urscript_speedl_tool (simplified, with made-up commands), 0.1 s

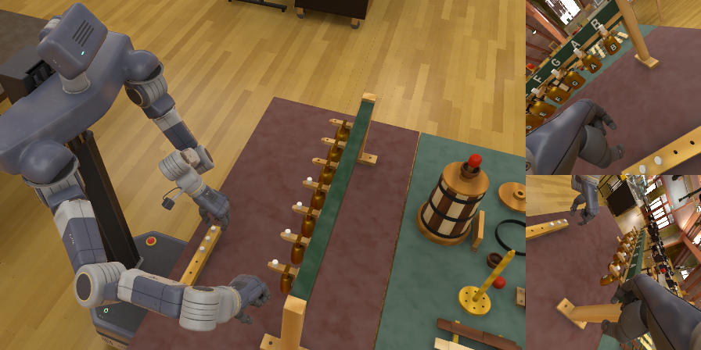R -21 951 439, 32 94 -11, 33 0 95, 18, tips 15 24 125, 15 70 125, 6 43 74, -10 40 66, -22 39 60. L -138 1100 773, 0 100 0, -94 0 35, 15, tips 15 -26 124, 15 -68 125, 7 -44 74, -10 -40 66, -22 -40 59. Base. Camera 1256, 0 75 66, 100 0 0

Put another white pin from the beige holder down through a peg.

right: speedl(in_tool([0.000, 0.000, 0.000, 0.00, 0.00, 0.00]), a=5)
right: rq_move(208)
right: set_thumb([0.000, 0.000, 0.000])
right: set_index([0.000, 0.000, 0.000])
right: set_middle([0.000, 0.000, 0.000])
right: set_ring([0.000, 0.000, 0.000])
right: set_little([0.000, 0.000, 0.000])
left: speedl(in_tool([0.084, 0.145, 0.110, 0.04, -0.01, 0.07]), a=5)
left: rq_move(214)
left: set_thumb([0.000, 0.000, 0.000])
left: set_index([0.000, 0.000, 0.000])
left: set_middle([0.000, 0.000, 0.000])
left: set_ring([0.000, 0.000, 0.000])
left: set_little([0.000, 0.000, 0.000])
set_base([0.000, 0.000, 0.00])
